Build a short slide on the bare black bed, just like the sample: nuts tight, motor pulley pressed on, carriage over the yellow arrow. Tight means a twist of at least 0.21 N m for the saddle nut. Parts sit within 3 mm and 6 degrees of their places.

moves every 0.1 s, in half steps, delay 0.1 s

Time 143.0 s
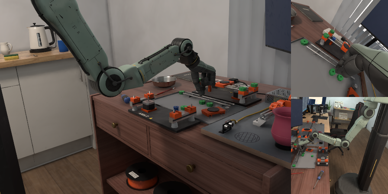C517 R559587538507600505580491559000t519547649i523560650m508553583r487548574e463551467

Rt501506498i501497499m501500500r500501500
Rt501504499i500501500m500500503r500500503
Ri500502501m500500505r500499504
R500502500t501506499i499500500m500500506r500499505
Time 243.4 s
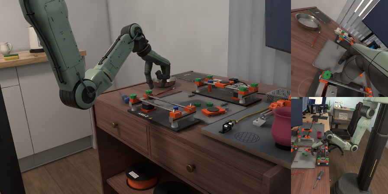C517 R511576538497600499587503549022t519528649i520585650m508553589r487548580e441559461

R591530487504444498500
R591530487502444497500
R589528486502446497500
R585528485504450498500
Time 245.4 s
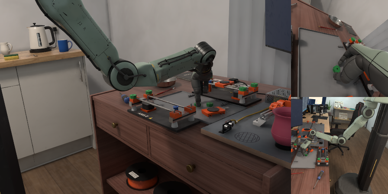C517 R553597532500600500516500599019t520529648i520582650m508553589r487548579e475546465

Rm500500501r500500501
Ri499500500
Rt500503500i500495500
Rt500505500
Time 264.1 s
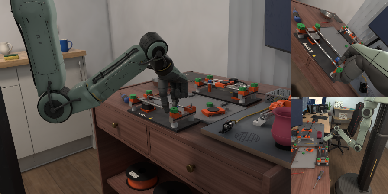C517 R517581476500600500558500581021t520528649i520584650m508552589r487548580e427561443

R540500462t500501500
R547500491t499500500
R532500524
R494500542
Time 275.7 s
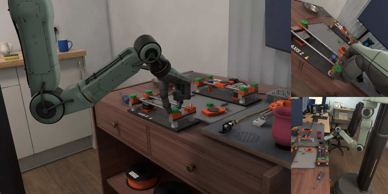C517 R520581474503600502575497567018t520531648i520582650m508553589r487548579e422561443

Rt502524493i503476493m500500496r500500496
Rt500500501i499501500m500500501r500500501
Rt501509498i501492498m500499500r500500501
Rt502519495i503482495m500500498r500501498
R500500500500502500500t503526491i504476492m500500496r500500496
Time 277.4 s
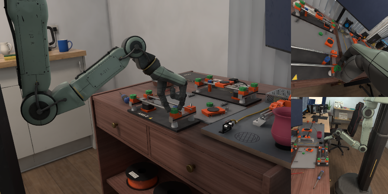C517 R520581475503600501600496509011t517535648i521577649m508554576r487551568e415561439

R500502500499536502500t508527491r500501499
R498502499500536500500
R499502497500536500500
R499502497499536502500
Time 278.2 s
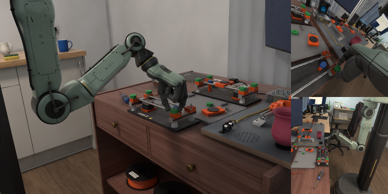C517 R520581475504600499591496458011t515535648i521577649m508554576r487552567e423561441

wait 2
Rt507514497i502488497
Rt499500500i500499500
Rt500499500i500501500
hold
Rt501499500i500501500
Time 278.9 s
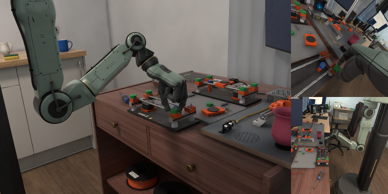C517 R520581474503600498589496454014t514533648i521578650m508554576r487552567e424561442

hold
Rt500496500i499503500
Rt500496500i499504500
Rt500497500
Rt502498500i500501500m500499506r500498505
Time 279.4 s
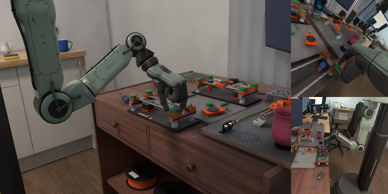C517 R520581474503600498589497454019t515530648i520582650m508554576r487552567e424561442

Rt503499500m500498509r500498506
Rt504499500i500501500m499499510r500499508
Ri500501500m499500507r500499507
Rm500500505r500499506
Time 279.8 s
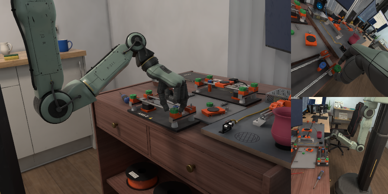C517 R520581474503600498589497454020t518528648i520584650m508552585r487550574e424561442

Rm500500503
R500488500m500500502r500499502
R500468500500498500500
R509460511500490500500t500499501i499501500
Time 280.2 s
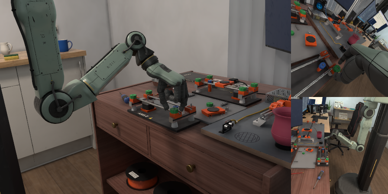C517 R520579474503600498589497455021t519528648i520584650m508552589r487549579e425561442

R528464531499478502500
R543482551499466502500t501499500
R554504566502456501500t501500500
R559518569502450501500
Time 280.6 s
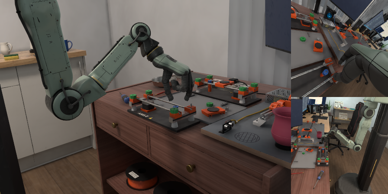C517 R527574483502600498596497473022t519527649i520585650m508552589r487548579e432561447

R559520569502448501500
R560522572500448500500
R560522572501448498500
R560522572503448499500
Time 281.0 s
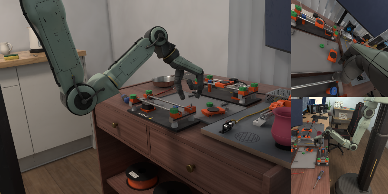C517 R540578498501600498599499512022t520527649i520585650m508552589r487548579e442560452

R560522572503450499500
R561522570503450499500
R560522572503448499500
R558520571503450499500
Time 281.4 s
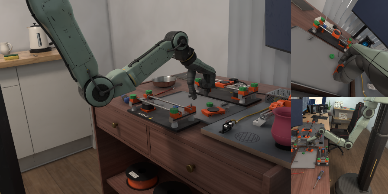C517 R553583514500600499587500549022t520527649i520585650m508552589r487548579e455556458

R558520568503452499500
R547522556503460499500
R532526539503472499500
R515522520503484499500
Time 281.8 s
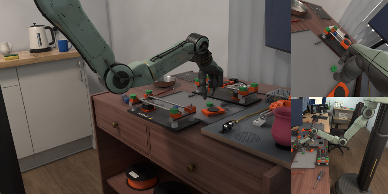C517 R564588528500600499566501575022t520527649i520585650m508552589r487548579e471548465

R506510506
hold
R500502500
hold
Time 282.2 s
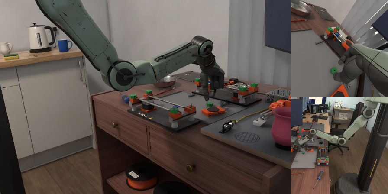C517 R566590529500600500562500578022t520527649i520585650m508552589r487548579e474546466

R500510500
R500526500
R498534499t500501500i500499500
R500532500t500505499i500495499m500500499r500500499
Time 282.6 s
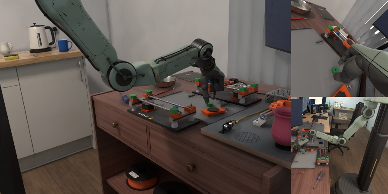C517 R566594529500600500563500578022t520527649i520585650m508552589r487548579e474547466

R501524498t500501500i500499500m500500501r500500501
Rt500503500i500498500r500500501
Rt500505499i500495499m500501499r500500498
Rt500501500i500499500m500501500r500501500
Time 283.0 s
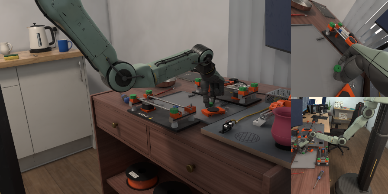C517 R566598529500600500563500578018t520530649i520583650m508552589r487548580e473547465

Rt500504499i500496499m500500499r500500499
Rt500500501i500500501m500500502r500500501
Rt500503501i500497501m500500501
Rt500499500i500501500
Rt500506499i501494499m500500499r500500499
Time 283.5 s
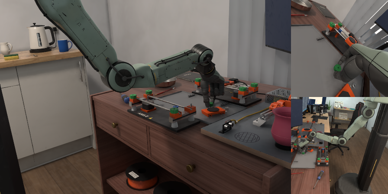C517 R566598529500600500563500578014t520533649i520581650m508552589r487548579e473547465

Rt501511497i502490497m500500496r500500496
Rt501513497i502488497
R496488495m500500496r500500496
R488466485m500500496r500500497
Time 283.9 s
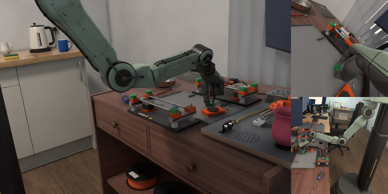C517 R566598529500600500563500578012t520535648i521579650m508552586r487549576e473547465

R476454464m500500496r500500497
R458456440499498502500m500500496r500501497
R448460424499496502500
R447460418499496502500m500500496r500501497
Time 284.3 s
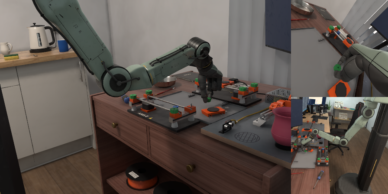C517 R560589522500600500562499578011t520535648i521579650m508552582r487549572e468550461

R447460418499496502500
R446462420499496502500m500500497r500501497
R444462419m500501498
R446462420499496502500
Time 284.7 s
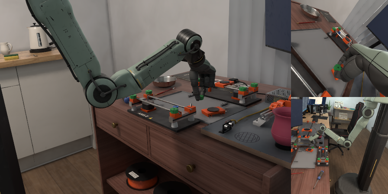C517 R549580504501600501560499580011t520535648i521579650m508553578r487550569e458556453

R455476431m500501499r500501499
R468498452
R480508472498498503500
R493506488
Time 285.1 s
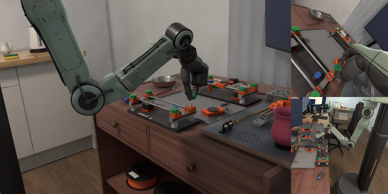C517 R539575489502600501559498581012t520535648i521579650m508554576r487551568e450559447

hold
hold
hold
R500502500
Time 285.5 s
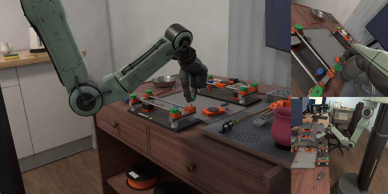C517 R538576488500600500558500581012t520535648i521579650m508554576r487551567e449559447

R498506499
R499510497
R499512497
R500512500
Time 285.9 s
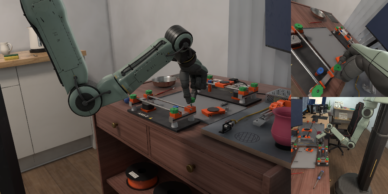C517 R538578487500600500558500581012t520535648i521579650m508554576r487551567e449559447

R500510500
R500510500
R500510500
R500510500
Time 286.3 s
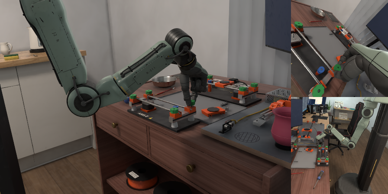C517 R538580487500600500558500581012t520535648i521579650m508554576r487551567e448559447

hold
R500502500
hold
Rt502512497
Rt502509498i501492498
R499500502t500503499i500497499
R499498502t500499500i500501500
R511498495
R522498489t500499500i500501500
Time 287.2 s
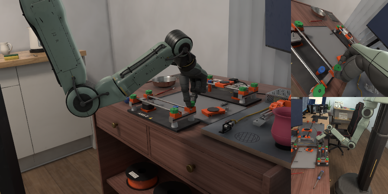C517 R538581487500600500558500581014t520534648i521580649m508554576r487551567e447559447

R524500497t500499500i500501500
R514500515t500497500i500502500m500500501r500500501
R484500530t500496500i500502500m500499506r500498506
R458498534500500500500t500498500
